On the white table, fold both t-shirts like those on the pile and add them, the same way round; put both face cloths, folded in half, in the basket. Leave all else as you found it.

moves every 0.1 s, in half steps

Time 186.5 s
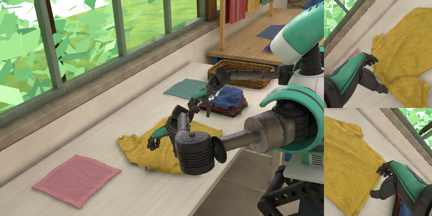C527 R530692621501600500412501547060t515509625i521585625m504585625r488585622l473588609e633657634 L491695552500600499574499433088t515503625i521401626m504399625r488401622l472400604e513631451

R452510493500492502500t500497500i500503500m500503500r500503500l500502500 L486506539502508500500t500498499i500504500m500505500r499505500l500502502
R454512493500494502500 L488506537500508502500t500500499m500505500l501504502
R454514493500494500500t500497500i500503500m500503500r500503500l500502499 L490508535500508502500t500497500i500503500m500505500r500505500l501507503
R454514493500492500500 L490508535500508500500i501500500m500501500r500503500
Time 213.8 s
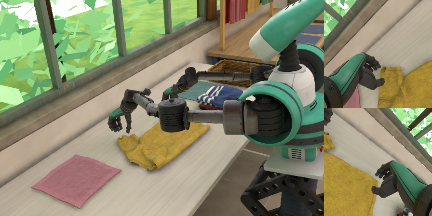C527 R497694646494600505423492563034t515522624i521571625m504572625r488572621l473574609e604658640 L443698604500600500577500437033t515478624i521429626m504429626r487428622l472426609e500635513

B513499501
hold
hold
hold
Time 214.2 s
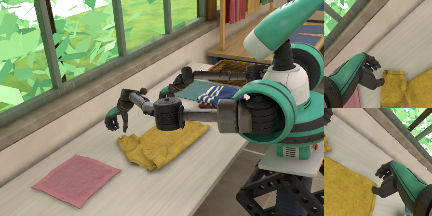C527 R494694647494600505423492563034t515522624i521571625m504572625r488572621l473574609e601658642 L440698605500600500577500437033t515478624i521429626m504429626r487428622l472426609e497635515

hold
hold
hold
hold
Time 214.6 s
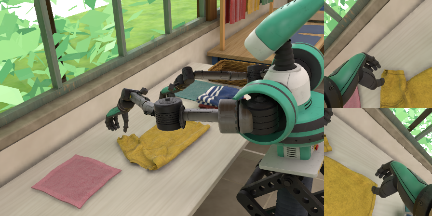C527 R494694647494600505423492563034t515522624i521571625m504572625r488572621l473574609e601658642 L440698605500600500577500437033t515478624i521429626m504429626r487428622l472426609e497635515

hold
R502506506498500498500t500501500m500499500r500499500 L500506502
R501518516496500496500t500502500i500498500m500498500r500498500l500498500 L496516504
R501530522494500494500t501505500m500499500 L494528508
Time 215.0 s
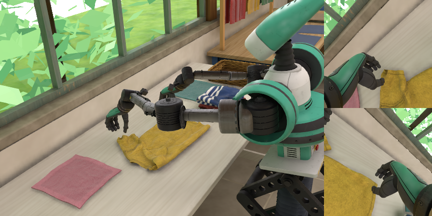C527 R495696648495600504423494563033t515523624i521571625m504571625r488572621l473573609e601659642 L440699606500600500577500437033t515478624i521429626m504429626r487428622l472426609e498636516

R503538522493500492500t500501500m500498500r500498500 L494532508
R503542516494500494500m500499500 L498536504
R501542508496500496500t500499500 L500534502
R502536502 L500528498
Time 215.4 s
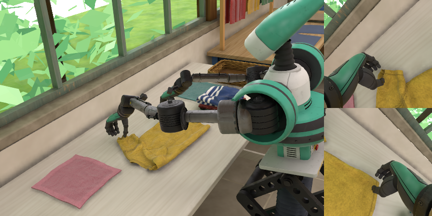C527 R495704652500600500423500563030t515524624i521569625m504570625r488570621l473572609e600660641 L439706607500600500577500437033t515478624i521429626m504429626r487428622l472426609e500640519

R500526500 L500520500
R502514500 L500510500
hold
hold
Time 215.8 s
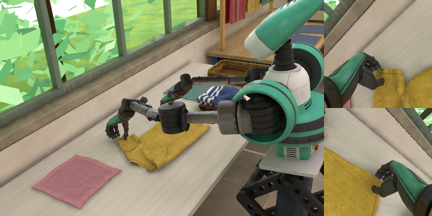C527 R495708652500600500423500563030t515524624i521569625m504570625r488570621l473572609e600661641 L439709607500600500577500437033t515478624i521429626m504429626r487428622l472426609e501641520

hold
R500502500 L500502500
R500506500 L500506500
R500510500 L500512500
R500510500 L500514500
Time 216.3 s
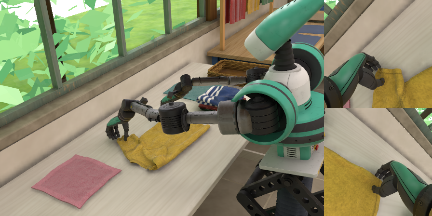C527 R495709652500600500423500563030t515524624i521569625m504570625r488570621l473572609e600662640 L439710607500600500577500437033t515478624i521429626m504429626r487428622l472426609e501642520

R500508500 L500512500
R500506498 L500508500
hold
R500502500
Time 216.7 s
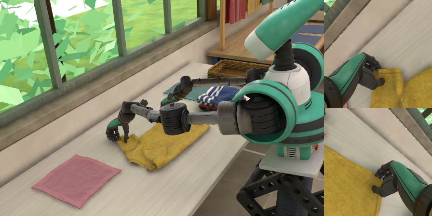C527 R495710652500600500423500563030t515524624i521569625m504570625r488570621l473572609e600662640 L439712607500600500577500437033t515478624i521429626m504429626r487428622l472426609e502643521

hold
Lt499500500
hold
hold
R500500500 L500502500t500501500
R500502500
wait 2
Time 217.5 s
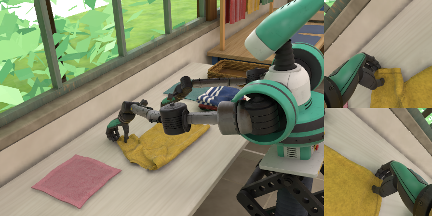C527 R495711652500600500423500563030t515524624i521569625m504570625r488570621l473572609e600662640 L439712607500600500577500437034t515478624i521429626m504429626r487428622l472426609e502643521

Lm499500500
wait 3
Lm500499499
Rt500502500i500498500m500498500r500498500l500498500 Lt500498500i500503500m500502500r500503500l500502500
R502502498t500504500m500499500r500494500l500494500 L502502498t500497500r500507500l500507500
R504502496t501510498i500495499m500497499 L506502494t501490498i500505498m501503499
R506502494t502518495i500491498m500495499r500495500l500495500 L506504492t502480495i499510497m501506498r500505500l500505500
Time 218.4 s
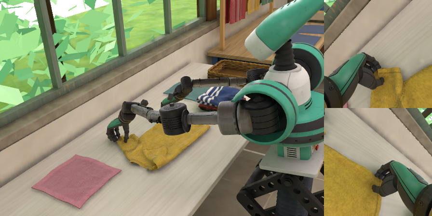C527 R496711651500600500423500563024t515528624i521567625m504568625r488565621l472567609e601663640 L440713606500600500577500437027t515474624i521432625m504431625r487434622l472432609e501643520

R506502494t502523492i499488497m500493498l500497500 L506502492t503474491i499514496m500508497l500503500
R506500496t502520492i499489496m500493498r500498500l500497500 L506500494t502479492m500507498r500502500
R506500496t501513494i500492497m500494498r500497500l500497500 L508498495t501487495i500508498m500506499r500503500l501503500
R506500496t501511495i500491497m500496499l500497500 L508498495i500508498m500505500r500504500l501503500
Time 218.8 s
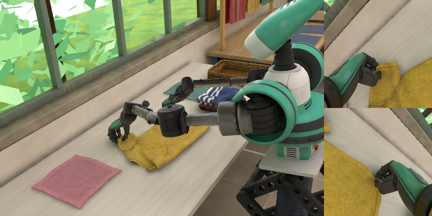C527 R497711650500600500423500563000t517545619i521559623m504560623r488562621l472563609e602663640 L441713605500600500577500437000t517455618i521441623m504439623r487437622l472435609e500643517

R506498494t501512495m500497499r500498500 L508498495t501490496i500510497m500504500l500504500
R506498494t501513495i499489497m500497500r500498500l500498500 L506500494t501488495i500511496m500505499r500504500l500504500
R506500494i499488496m500496499r500498500l500498500 L506500494i499512496
R506500494t502514494i499487496m500495499r500497500l500498500 L506500494t501487494m500504499r500503500l500503500
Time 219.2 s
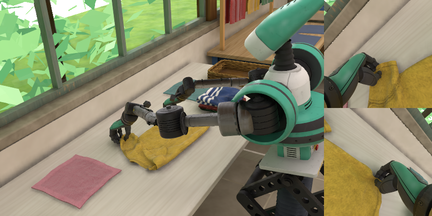C527 R498711649500600500423500563000t516546620i521560624m504559623r488559621l472560609e603663641 L443713604500600500577500437000t517454619i521441624m504442623r487442622l473440609e499642515

Ri500486496l500498500 L504498496t501487494i499513496m500504499r500502500
R504500498t502515493i500486495m500495499r500498500l500498500 Lt501486494m500505499r500502500l500502500
R502500498t502516493i500485495r500498500l500498500 L502500498i500514496
Rt502517492m500495498r500498500l500498500 Lt501485493i500514495m501505498r500502500l500502500
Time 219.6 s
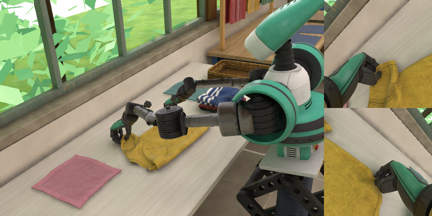C527 R499711649500600500423500563000t517546620i522559625m504557624r488556622l472558609e604663641 L443713603500600500577500437000t517455620i521441625m504443624r487444622l472442609e498642514

Rm501495498r500498500l500498500 Lt501484493i499515495r500502500l500502500
Rt502517492i498484494m501494498 L500500500i499515494m501506498r500502500l500502500
Rr500499500l500499500 Lt501483492
Rr500499500l500499500 Li499516494r500501500l500501500
Rt502518491m500494498r500499500l500499500 Lr500501500l500501500
Rr500499500l500499500
Lt501482492i499517494m500506498r500501500
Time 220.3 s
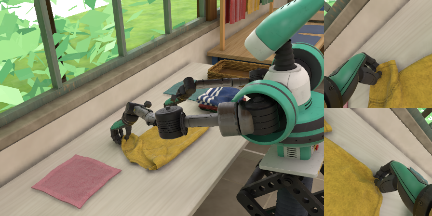C527 R499711649500600500423500563000t516546621i521559625m504556624r488553622l472555609e604663641 L443713603500600500577500437000t517455621i521442625m504444624r487447622l472445609e498642514

R502494500502500502500t502519491i499483494r500499500 L502488498502500502500l500501500e493486490
R502484498505500508500m500494497 L504466496506500506500t501481491i499517493m500507497r500501500
R504476496509500513500l500499500e519494509 L508450493509500511500i499518493m500508497r500502500l500502500
R506474494511500513500t502520490m500493497r500499500 L515444487509500513500t501480490
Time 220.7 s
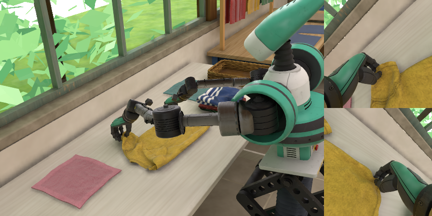C527 R499709649495600503423494563000t516546621i523558626m504556624r488552622l472555609e606663642 L444707603496600503577506437000t517455621i521442626m504445624r487448622l472447609e496638509

R510476493511500513500i497483493l500499500 L521450483509500511500
R513482489509500513500 L525454480509500511500
R513482489509500513500m501493497l500499500 L527460478509500511500i499519492
R515484489509500513500 L532462474509500511500
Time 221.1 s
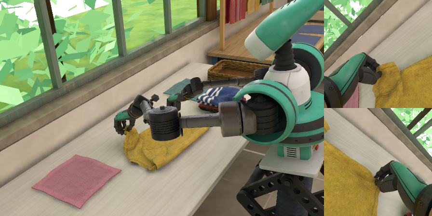C527 R501704647486598511424483562000t515546621i521558626m503555624r488552622l472554609e611663643 L448697599487599510576516438000t517455621i521442626m503447624r487450622l472448609e493634498

R519486487511500513500 L536470470509500511500t501480490
R519488485511500513500 L538472468509500511500r500501500
R519492483509500513500 L540480466507500510500l500501500e499494450
R519494483509500513500 L542484467507500510500e501496452
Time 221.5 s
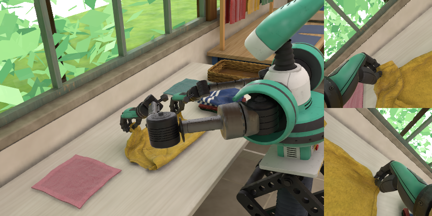C527 R504702644477596518426471561000t515546621i521558626m504555624r488552622l472553609e617664643 L455692593480596517575526439000t518454621i523442626m504448624r487450622l472448609e492633486

R521498483511500513500 L544492465509500511500e503502452
R521498483511500513500 L544498465509500511500
R521502483509500513500 L544506465509500511500
R521504483509500513500 L544510465509500511500
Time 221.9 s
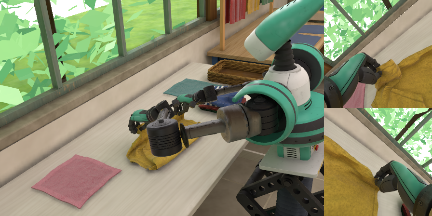C527 R508701641469592525429460558000t515546621i521558626m504555624r488552622l472553609e622666643 L464691586472593523572536441000t518454621i523442626m504448624r487451622l472449609e493635477

R519508483509500513500 L542516465509500511500
R519510485511500513500 L540522466507500510500
R519514487511500511500e518504495 L538528470507500512500
R517516487509500511500 L534534472509500513500
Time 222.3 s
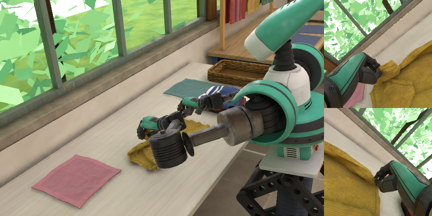C527 R512703638461587532433450555000t515546621i521558626m504555625r488552622l472553609e627667642 L472695579464589529569546444000t518454621i523442626m504448624r487451622l472449609e495640470

R515514489509500513500 L532540474511500513500
R515516487511500515500 L530546474511500513500
R511512489511500515500 L527542480511500513500e510528493
R509512491509500511500 L521540483509500513500
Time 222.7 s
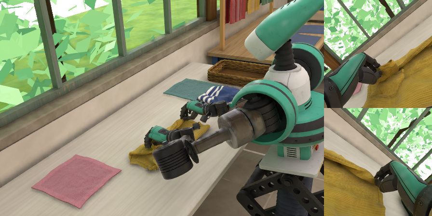C527 R514706636453580538438440551000t515546621i521558626m504555625r488552622l472553609e630670640 L478703575457583535564556448000t518454621i523442626m504448624r487451622l472449609e498646466

R506510494506500506500 L515530491507500510500
R504508496504500504500 L508522495506500506500
R502504498502500504500 L504510498
hold
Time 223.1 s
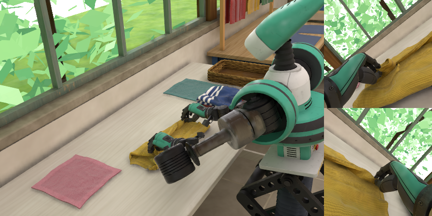C527 R515707635450577540441436549000t515546621i521558626m504555625r488552622l472553609e631671639 L480708573453579539561561450000t518454621i523442626m504448624r487451622l472449609e499650466

hold
hold
hold
R500498502498500496500 L496498502496500496500
R498496504493500490500t503516493i499485495m501495498r500501500l500501500 L496496502493500492500t500484493i497516494m501503498r500498500l500498500
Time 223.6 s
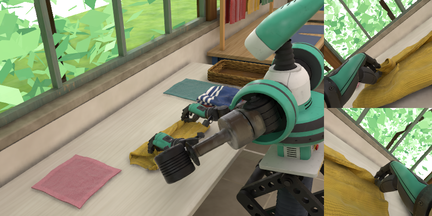C527 R515707635451577540440437549000t515546621i521558626m504555625r488552622l472553609e631671639 L480708573453580538562560450000t518454621i523442626m504448624r487451622l472449609e499649466

R496494506487500485500t501503498i500493497m500499499r500505500l500505500 L494492504489500487500t498497499i498508497m501498500r500494500l500494500
R494492504485500481500t500492502i500499499m500503500r500507500l499507500 L494490506485500483500t497508502i499502499m500495501r500493500
R494490504483500479500t500485503i500505500m500507501r500510500l500507500 L492486507483500479500t498516503i500495499m500490501r500489500l500489500
R492488503483500479500t500488503i500503500m500504501r500505500l500505500 L494486508483500479500t498513503i500499499m500495501r500495500l500495500
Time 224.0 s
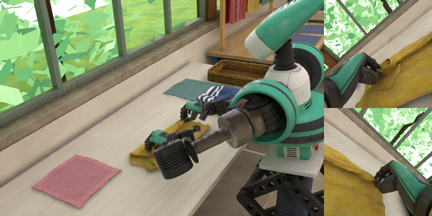C527 R514707636461586532433450555005t515538623i521558625m504559625r488559621l472560609e629668641 L479706574463588530568548444004t516461623i521442625m504442625r487443622l472441609e498646467

R490486501483500479500t500488501i500508500m500507500r500507500l500507500 L494482508483500479500t499512502i500493500m500493501r500492500l500493500
R490486501483500479500t500497500i500502500m500502500r500502500l500504500 L495484510483502479500t500503500i500498500m500498500r500497500e487468517
R490488499483500479500t500494500i500506500m500506500r500507500l500508500e469484510 L493484510483502481500t500506500i500493500m500493500r500492500l501492500e487468519
R488490499483500479500t500498500i500502500m500502500r500503500l500504500 L491488509483500481500t500501500i500499500m500499500r500498500l501497500e489472521
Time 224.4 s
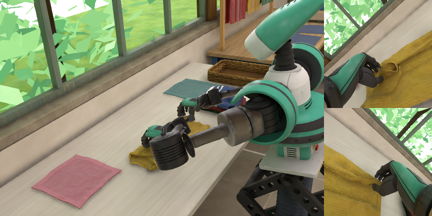C527 R513705636472593522428464559020t515529624i521564625m504564625r488564622l472565609e624666643 L478704575475594521573533440018t515470625i521437625m504437625r487436622l472435609e495640470

R486488497483500479500t500496500i500505500m500505500r500505500l500505500 L493488512483500479500t500505500i500495500m500495500r500495500l500494500
R486490495483500479500t500498500i500502500m500502500r500502500l500502500 L493492512483500479500t500502500i500498500m500498500r500498500l500498500
R486490493483500479500t500496500i500504500m500504500r500503500l500503500 L493492512483500479500t500504500i500495500m500495500r500496500l500496500
R484492493483500479500i500502500m500502500 L491494509483500481500t500501500i500498500m500498500r500498500l500499500
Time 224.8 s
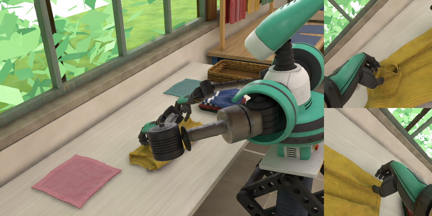C527 R511703635489599509423485563029t515525624i521569625m504569625r488569622l472571609e616664643 L477702577490599508577512437028t515475625i521432625m504431625r487431622l473429609e493635475

R486494493483500479500i500503500m500503500r500502500l500503500 L493494510485500481500t500503500i500497500m500497500r500497500l500497500
R488496493483500479500r500502500 L496498508483500479500
R488500493483500479500i500501500m500501500 L495502510483500479500m500499500
R488504493483500479500 L496506508483500481500
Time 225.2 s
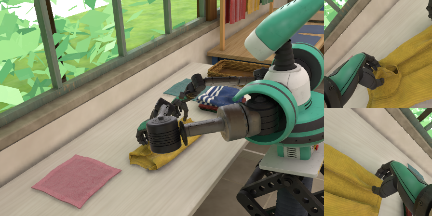C527 R508702633503600497423505563033t515523624i521571625m504572625r488572622l472574609e608663642 L476702579505600496577494437033t515477625i521429625m504429626r487428622l472426609e492633481

R490508493483500479500 L498512508483500481500
R490508495483500479500 L498514506485500481500e498494536
R494508496487500483500 L498512506489500483500
R496506496491500489500 L500508504493500490500
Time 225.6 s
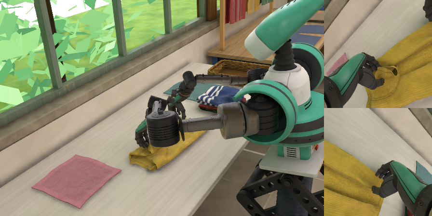C527 R507704631518597486424523562033t515523624i521571625m504572625r488572622l472574609e601663640 L476704580518597486575477438034t515478625i521429625m504429626r487428622l472426609e492632488

R502506494 L506506496494500494500
R506504492498500498500 L511502491
R515504491 L517500485
R517504487 L521502481
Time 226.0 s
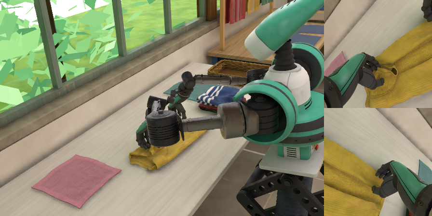C527 R508705630520597483425526561033t515523624i521571625m504572625r488572622l472574609e601663640 L478705578520597483575474439034t515478625i521429625m504429626r487428622l472426609e492633488

R517504487 L523504477
R517504487 L523502477
R519504487 L523502477
R519502485 L523502479
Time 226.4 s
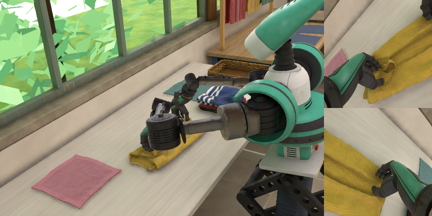C527 R512706627520597484425526561033t515523624i521571625m504572625r488572622l472574609e604664640 L483706574520597484575474439034t515478625i521429625m504429626r487428622l472426609e492633483

R519502483 L525502478
R519500483 L528502476
R519502487e512498507 L526502476500500500500
R515502489 L523502479e501492482
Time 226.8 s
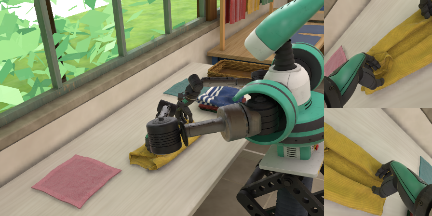C527 R516706624520597484425526561033t515523624i521571625m504572625r488572622l472574609e606665641 L488706569520597484575474439034t515478625i521429625m504429626r487428622l472426609e493633478

R508504493 L517506485e501494488
R506506496 L511508491
R504508498 L506512494
R502506498 L502510498
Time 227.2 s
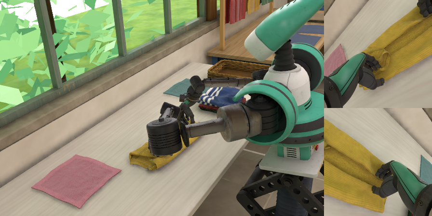C527 R517708623520597483425526561033t515523624i521571625m504572625r488572622l472574609e608665641 L490708567520597484575474439034t515478625i521429625m504429626r487428622l472426609e493633476

hold
L500502500
hold
hold
R500486500 L500482498
